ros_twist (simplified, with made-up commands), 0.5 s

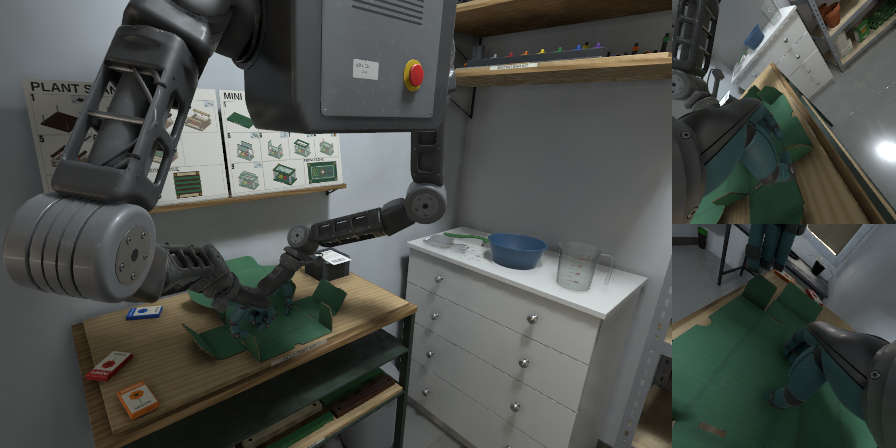R 299 -20 908, 1 0 -100, 3 100 0, 61, tips 19 10 124, 22 89 125, 4 83 124, -12 86 122. L 180 106 960, 16 0 -99, 3 100 0, 11, tips 17 -28 107, 17 -66 108, 6 -43 74, -10 -40 66. Base. Camera -505 443 1446, 73 -62 -29, -64 -77 2

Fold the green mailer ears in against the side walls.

right_twist: {linear: {x: 0.000, y: 0.000, z: 0.000}, angular: {x: 0.00, y: 0.00, z: 0.00}}
right_gripper: {position: 0.061}
right_thumb: {thumb_x: 0.000, thumb_y: 0.000, thumb_z: 0.000}
right_index: {index_x: 0.000, index_y: 0.000, index_z: 0.000}
right_middle: {middle_x: 0.000, middle_y: 0.000, middle_z: 0.000}
right_ring: {ring_x: 0.000, ring_y: 0.000, ring_z: 0.000}
left_twist: {linear: {x: -0.001, y: -0.004, z: -0.048}, angular: {x: 0.00, y: 0.00, z: 0.00}}
left_gripper: {position: 0.011}
left_thumb: {thumb_x: 0.000, thumb_y: 0.000, thumb_z: 0.000}
left_index: {index_x: 0.000, index_y: 0.000, index_z: 0.000}
left_middle: {middle_x: 0.000, middle_y: 0.000, middle_z: 0.000}
left_ring: {ring_x: 0.000, ring_y: 0.000, ring_z: 0.000}
cmd_vel: {linear: {x: 0.000, y: 0.000}, angular: {z: 0.000}}
